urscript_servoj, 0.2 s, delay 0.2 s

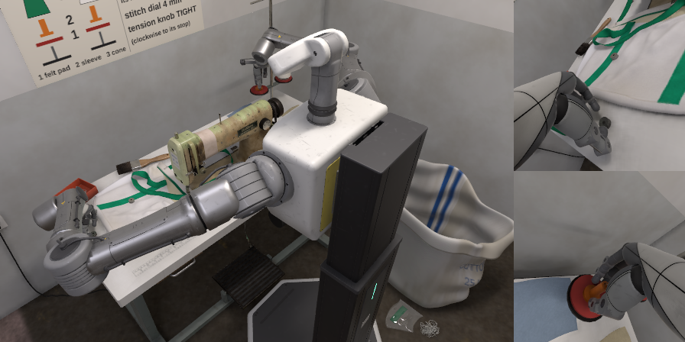R joints 58 66 -50 67 -129 70 -120, 743 -505 905, 0 0 -100, 73 -69 0, 25, tips 15 30 134, 26 71 135, 7 72 135, -11 43 71. L joints 39 71 -53 89 99 -42 -33, 644 437 783, 0 -1 -100, -69 73 0, 17, tips 16 -27 122, 18 -74 123, 7 -47 80, -11 -43 71. Torso joints 691. Base. Camera -370 647 1776, 53 -53 -66, -73 -68 -4
servoj([1.0055, 1.1439, -0.8797, 1.1750, -2.2565, 1.2291, -2.0892]) # right
rq_move(193) # right
set_thumb([0.015, 0.030, 0.134]) # right
set_index([0.026, 0.071, 0.135]) # right
set_middle([0.007, 0.072, 0.135]) # right
set_ring([-0.011, 0.043, 0.071]) # right
servoj([0.6849, 1.2383, -0.9183, 1.5486, 1.7232, -0.7348, -0.5837]) # left
rq_move(213) # left
set_thumb([0.016, -0.027, 0.122]) # left
set_index([0.018, -0.074, 0.123]) # left
set_middle([0.007, -0.047, 0.080]) # left
set_ring([-0.011, -0.043, 0.071]) # left
set_torso([0.691])
set_base([0.000, 0.000, 0.0000])

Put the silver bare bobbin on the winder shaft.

servoj([1.0049, 1.1429, -0.8802, 1.1749, -2.2573, 1.2284, -2.0879]) # right
set_thumb([0.015, 0.029, 0.134]) # right
servoj([0.6681, 1.2122, -0.9209, 1.5215, 1.7143, -0.7185, -0.6061]) # left
set_middle([0.007, -0.047, 0.079]) # left
set_base([0.000, 0.000, 0.0002])
